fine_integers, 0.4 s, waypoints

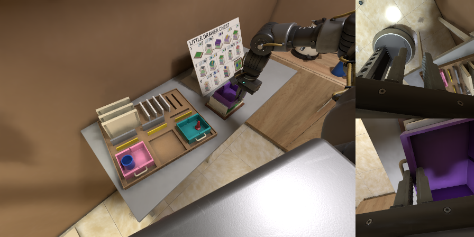R 488 -525 102, 3 1 -100, 96 27 3, 7. L 400 385 347, 0 0 -100, 87 -50 0, 26. Base. Camera 118 -32 646, 55 -26 -79, -42 -91 0
48846,-52475,10171,18806,24905,413,731,39989,38467,34721,27177,15708,-4,2582,0,0,0

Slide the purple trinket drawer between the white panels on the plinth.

48907,-52447,9145,18824,24932,414,0,39984,38497,34714,27175,15708,-5,2582,-3,-2,-2
